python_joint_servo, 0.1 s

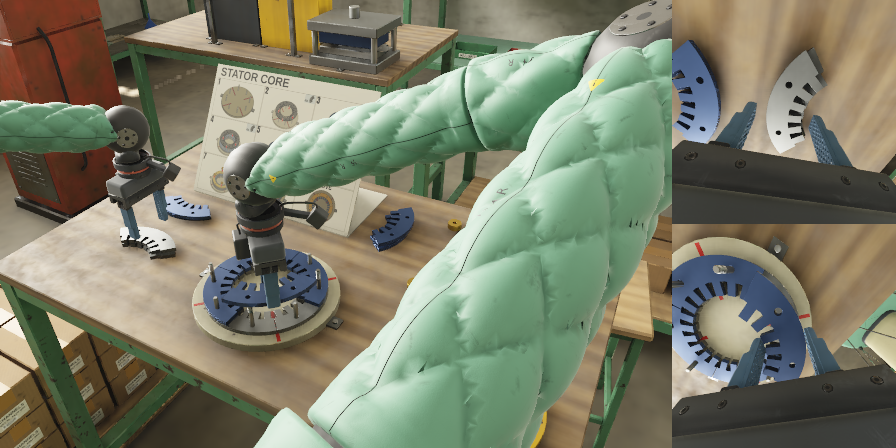R joints 114 20 -118 116 -78 64 137, 621 56 93, 1 0 -100, -76 -65 -1, 49. L joints 103 64 -113 106 91 -77 -54, 741 424 47, 0 0 -100, -100 9 0, 66. Torso joints 627. Base. Camera 50 -356 677, 74 38 -56, 43 -90 -3
right.servo_j([1.982, 0.353, -2.053, 2.027, -1.362, 1.115, 2.397])
right.gripper.move(0.049)
left.servo_j([1.791, 1.109, -1.973, 1.849, 1.595, -1.343, -0.946])
left.gripper.move(0.066)
torso.move(0.627)
base.move(0.000, 0.000, 0.000)

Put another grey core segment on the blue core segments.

right.servo_j([1.958, 0.350, -2.064, 2.022, -1.381, 1.099, 2.400])
right.gripper.move(0.039)
left.servo_j([1.768, 1.112, -1.976, 1.845, 1.580, -1.323, -0.914])
